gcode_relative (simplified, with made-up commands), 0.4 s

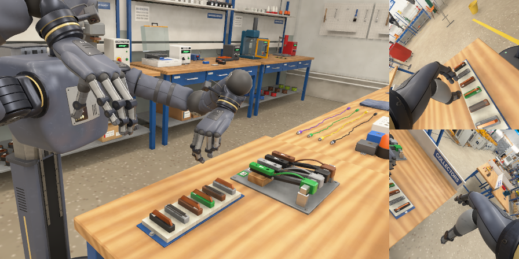R 437 -303 1224, 0 0 -100, 100 0 0, 96, tips 15 -12 123, 21 106 124, 4 106 125, -13 107 122, -28 104 102. L 520 15 1047, 0 0 -100, 34 94 0, 26, tips 14 -26 125, 23 -67 125, 6 -67 125, -10 -40 66, -21 -39 59. Base. Camera 765 -707 1392, -34 88 -34, 92 38 6

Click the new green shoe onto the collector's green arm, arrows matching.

T2 G91 G1 X1.0 Y0.4 Z-24.5 A0.0 B0.0 C0.0 S26.1
